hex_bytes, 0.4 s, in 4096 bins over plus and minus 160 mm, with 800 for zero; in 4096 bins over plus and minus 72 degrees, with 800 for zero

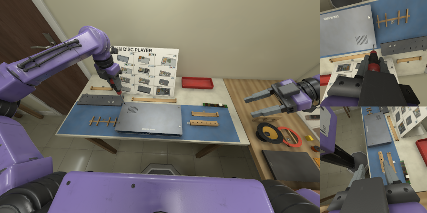R 344 330 227, -70 71 5, 7 0 100, 55. L -222 382 391, 0 100 0, -92 -1 40, 30. Base. Head 2 55. Camera 589, 0 82 57, 100 0 0

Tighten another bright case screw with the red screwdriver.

8008008008008008006947F57F77D08057FE3C4C77800800800800800
